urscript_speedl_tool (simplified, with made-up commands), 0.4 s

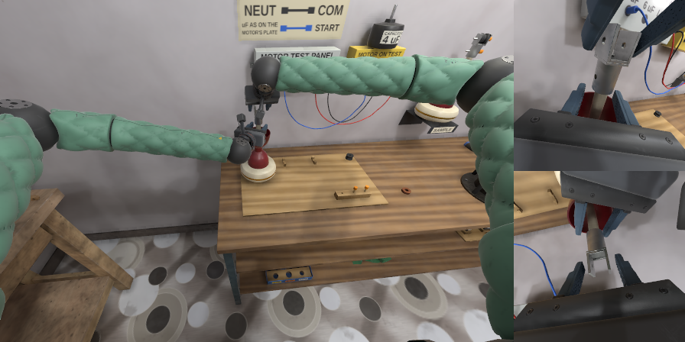R 7 318 713, -10 75 66, -99 0 -14, 56. L 7 400 717, 33 9 94, 94 0 -33, 50. Base. Head -6 41. Camera 666, 0 67 74, 100 0 0

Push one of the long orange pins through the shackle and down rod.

right: speedl(in_tool([-0.005, 0.002, -0.039, 0.00, 0.00, 0.00]), a=5)
right: rq_move(126)
left: speedl(in_tool([0.000, 0.000, 0.000, 0.00, 0.00, 0.00]), a=5)
left: rq_move(139)
set_base([0.000, 0.000, 0.000])
set_head([0.00, 0.00])
